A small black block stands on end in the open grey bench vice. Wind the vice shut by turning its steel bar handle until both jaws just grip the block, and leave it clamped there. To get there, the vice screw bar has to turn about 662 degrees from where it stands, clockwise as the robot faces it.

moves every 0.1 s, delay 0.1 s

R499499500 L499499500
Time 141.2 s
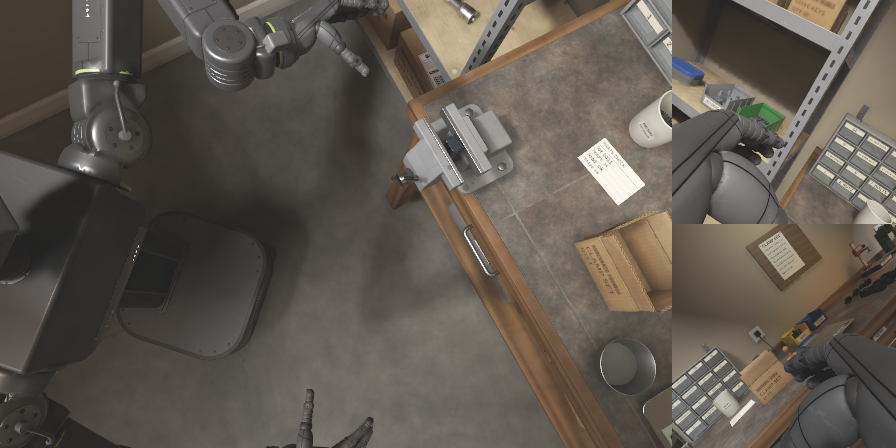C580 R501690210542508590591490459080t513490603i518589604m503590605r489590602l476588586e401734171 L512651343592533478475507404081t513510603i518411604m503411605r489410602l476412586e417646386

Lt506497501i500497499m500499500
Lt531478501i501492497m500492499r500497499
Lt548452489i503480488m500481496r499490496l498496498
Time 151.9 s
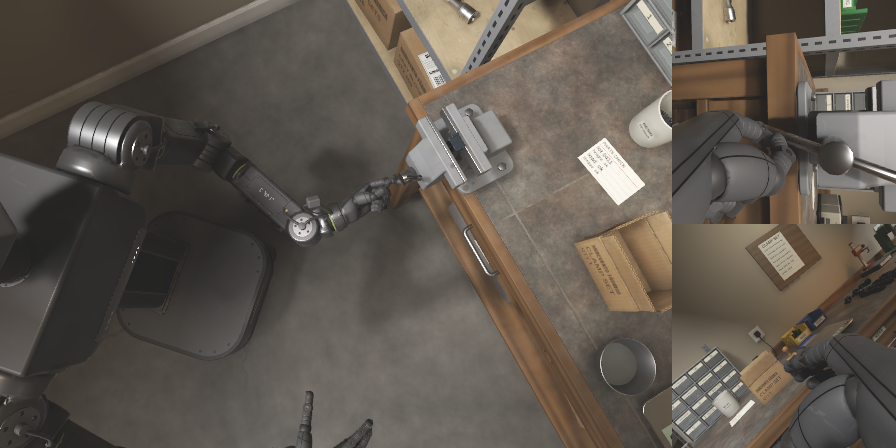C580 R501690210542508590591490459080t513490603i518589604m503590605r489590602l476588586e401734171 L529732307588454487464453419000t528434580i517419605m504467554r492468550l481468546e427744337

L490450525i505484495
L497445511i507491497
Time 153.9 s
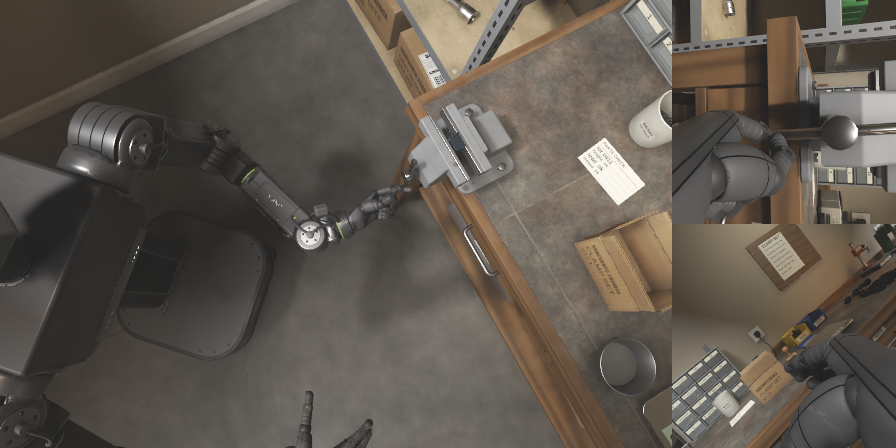C580 R501690210542508590591490459080t513490603i518589604m503590605r489590602l476588586e401734171 L533734303588454487464454419000t528434580i519422606m504467554r492468550l481468546e433743335

L488487528i501484496
L492487521i502485496
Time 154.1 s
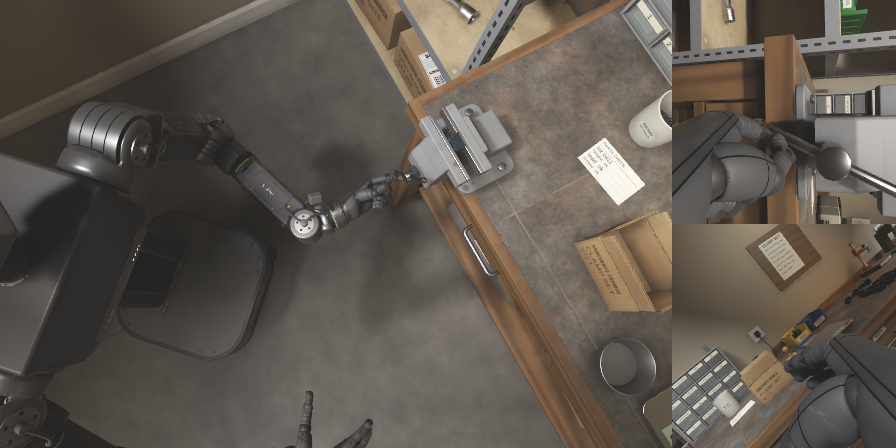C580 R501690210542508590591490459080t513490603i518589604m503590605r489590602l476588586e401734171 L530732308588454487464453419000t528434580i517418605m504467554r492468550l481468546e429742340

L494489515i503487496
L495491510i504492496
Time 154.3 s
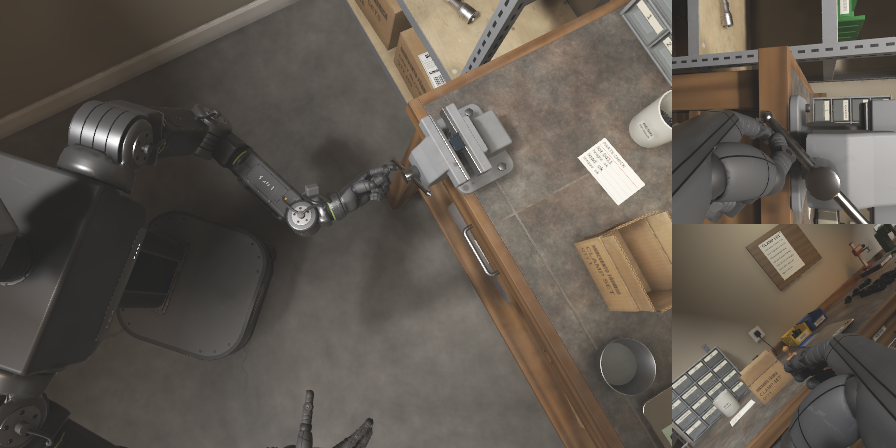C580 R501690210542508590591490459080t513490603i518589604m503590605r489590602l476588586e401734171 L529730312588454488464453419000t528434580i518408602m504467554r492468550l481468546e428741344

L496493506i504494497
R499500500 Li505496498
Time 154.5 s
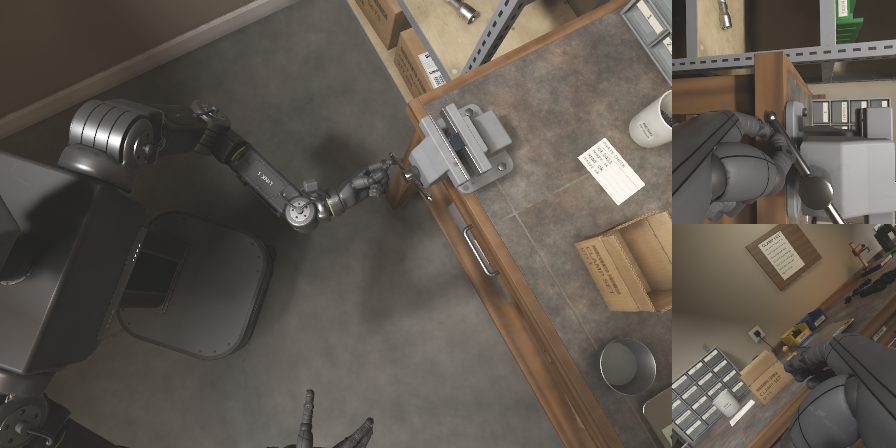C580 R501690210542508590591490459080t513490603i518589604m503590605r489590602l476588586e401734171 L529728313588454488464453419000t528434580i519404600m504467554r492468550l481468546e427741345

R499500501 Li504497498
Li505499499
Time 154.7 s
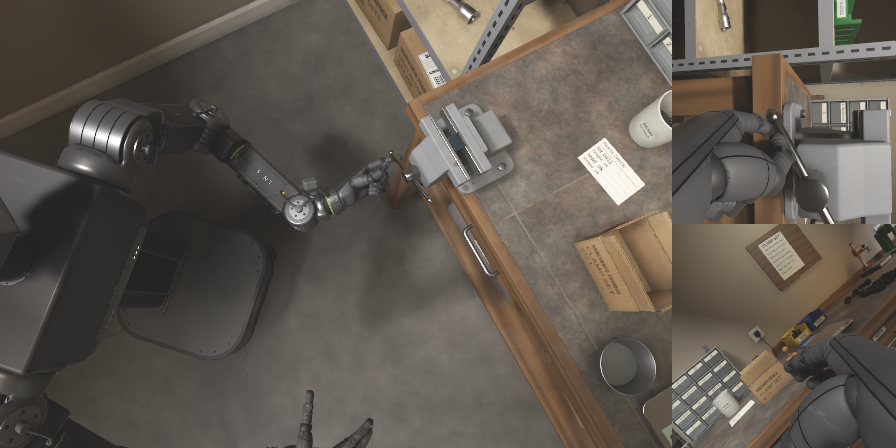C580 R501690210542508590591490459080t513490603i518589604m503590605r489590602l476588586e401734171 L529728314588454488464453419000t528434580i521402599m504467554r492468550l481468546e427740346

R499499501 Li505499499
Li506500500
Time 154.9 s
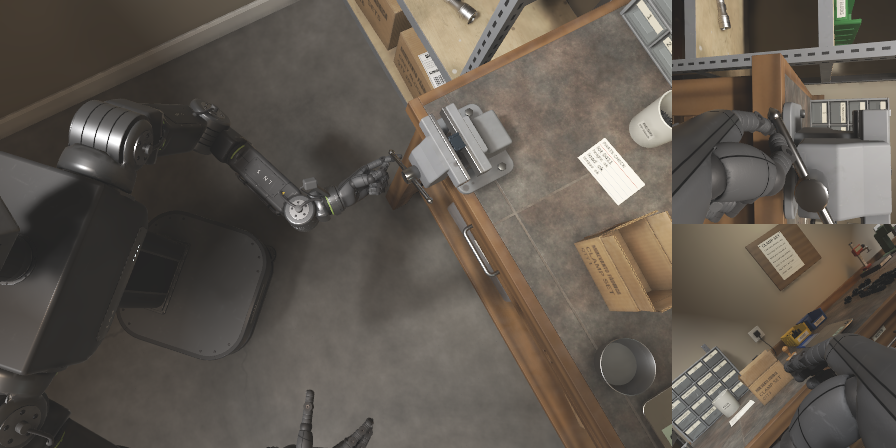C580 R501690210542508590591490459080t513490603i518589604m503590605r489590602l476588586e401734171 L529728314588454488464453419000t528434580i523402599m504467554r492468550l481468546e427740346

Li505501500
Li504501501
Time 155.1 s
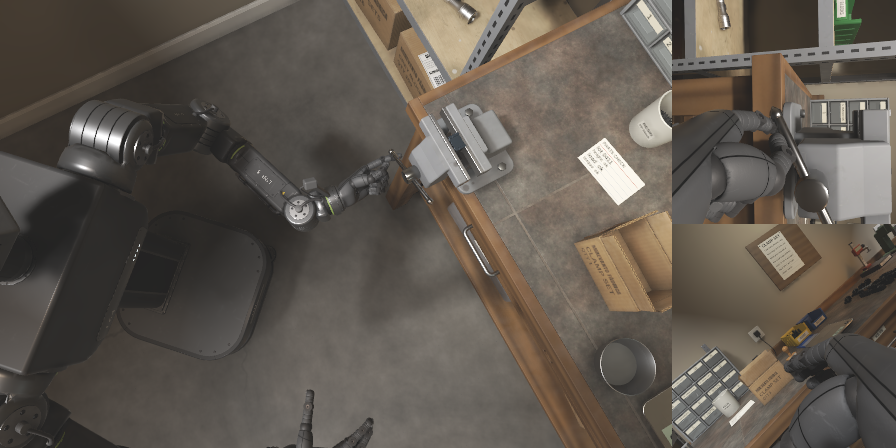C580 R501690210542508590591490459080t513490603i518589604m503590605r489590602l476588586e401734171 L529728314588454488464453419000t528434580i525402599m504467554r492468550l481468546e427740346

Li503502501
Li502503501
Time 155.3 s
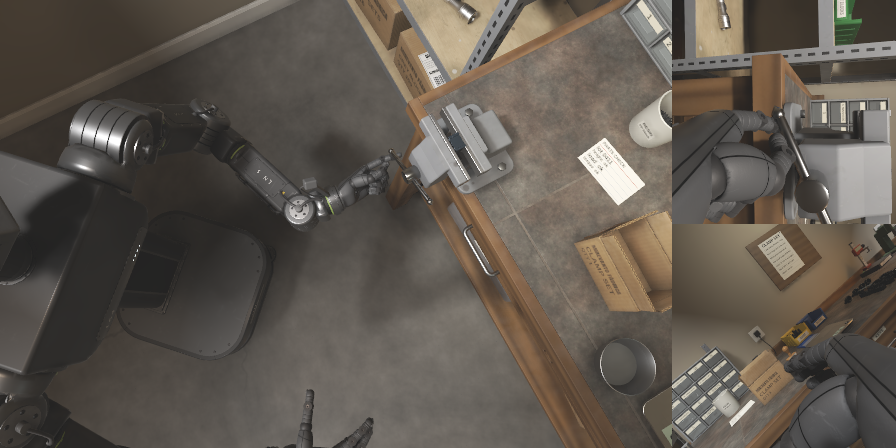C580 R501690210542508590591490459080t513490603i518589604m503590605r489590602l476588586e401734171 L529728314588454488464453419000t528434580i527403600m504467554r492468550l481468546e427740346

L499501499i500505502
L501505496
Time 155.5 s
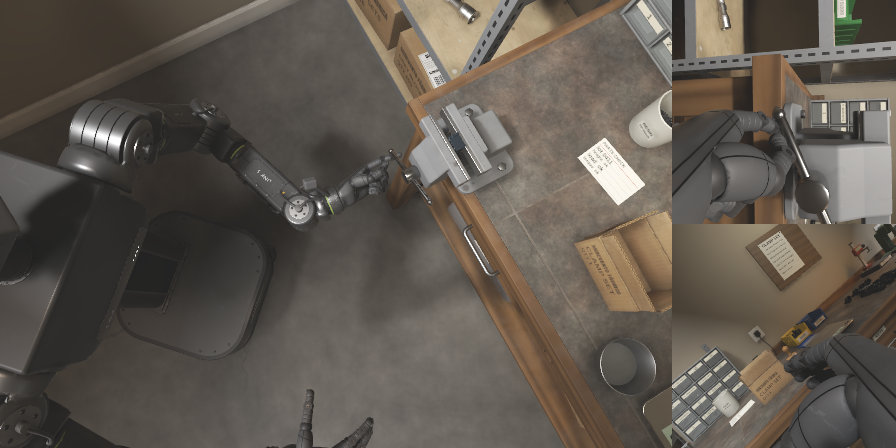C580 R501690210542508590591490459080t513490603i518589604m503590605r489590602l476588586e401734171 L529728314588454488464453419000t528434580i527404600m504467554r492468550l481468546e427740346

L502509491i500504502
L498511486i498502501
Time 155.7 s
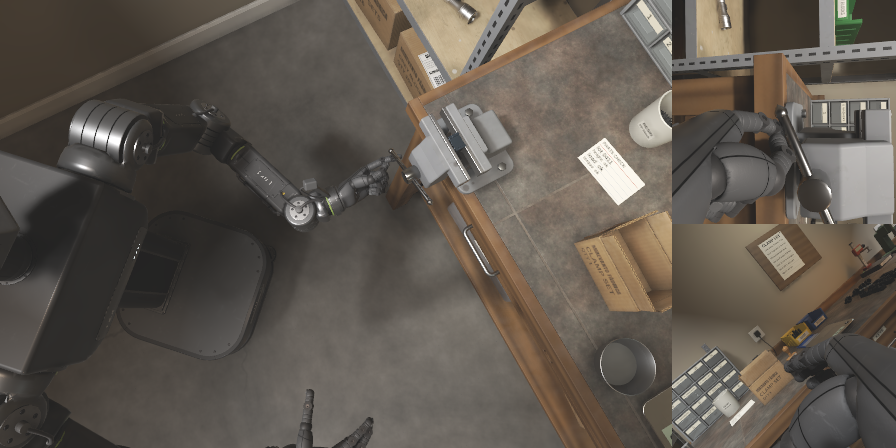C580 R501690210542508590591490459080t513490603i518589604m503590605r489590602l476588586e401734171 L529729313588454488464453419000t528434580i527407602m504467554r492468550l481468546e427741346

L491510483
L480507481i498500500
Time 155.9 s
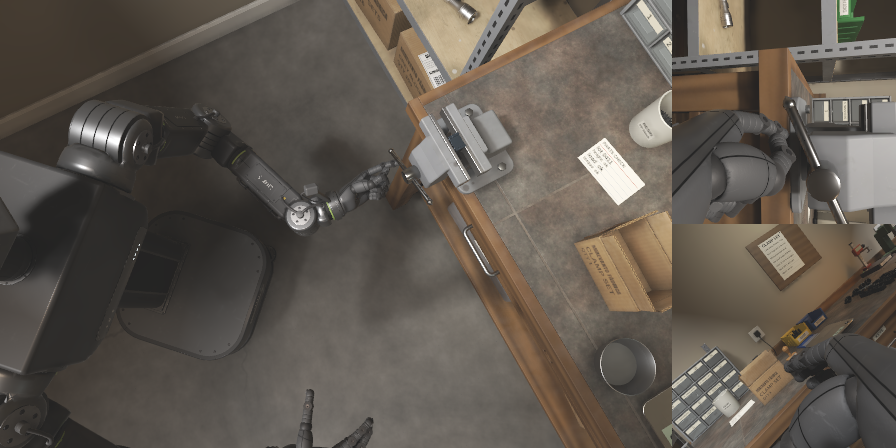C580 R501690210542508590591490459080t513490603i518589604m503590605r489590602l476588586e401734171 L529731311588454488464453419000t528434580i526408602m504467554r492468550l481468546e427741344

L469503479e477509485
L459497477e465512480
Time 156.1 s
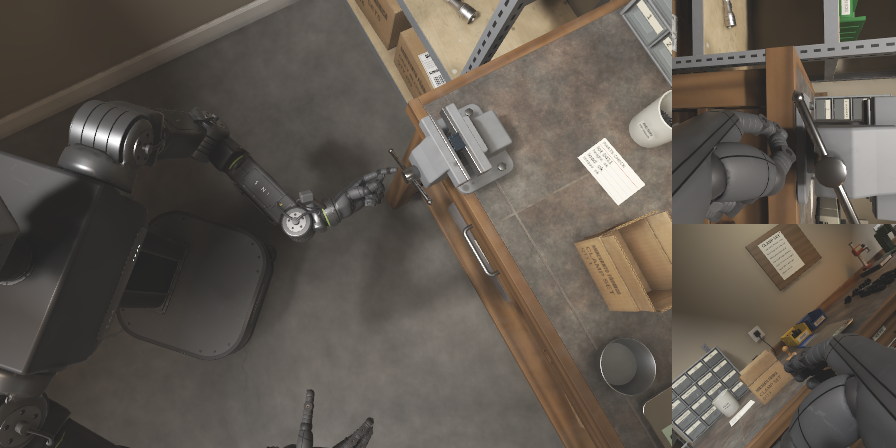C580 R501690210542508590591490459080t513490603i518589604m503590605r489590602l476588586e401734171 L525732307588454488464453419000t528434580i525408602m504467554r492468550l481468546e426742342

L453492475e455512474
L453489476e457509476
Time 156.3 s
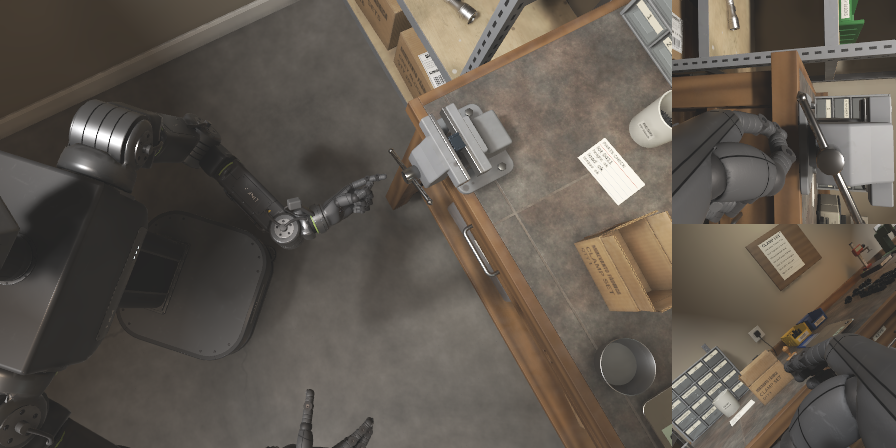C580 R501690210542508590591490459080t513490603i518589604m503590605r489590602l476588586e401734171 L521732305588454488464453419000t528434580i525408602m504467554r492468550l481468546e421744339

L457489478e460506478
L464491482
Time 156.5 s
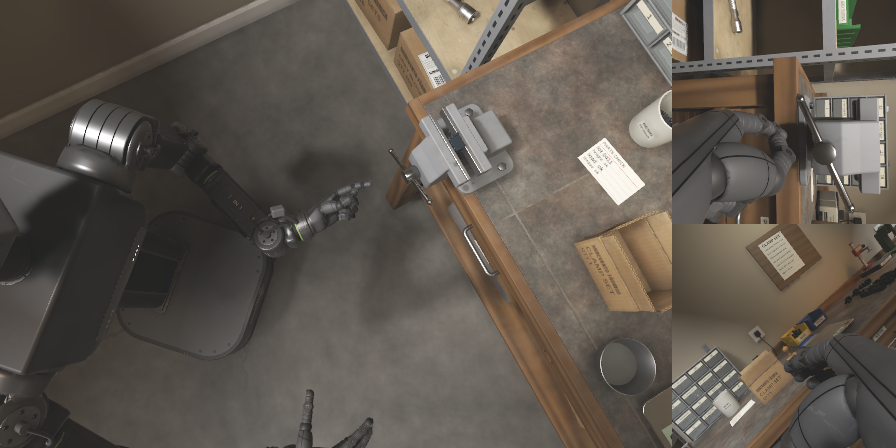C580 R501690210542508590591490459080t513490603i518589604m503590605r489590602l476588586e401734171 L511730299588455487464453419000t528434580i525408602m504467554r492468550l481468546e413746335

L473494487
L484496493
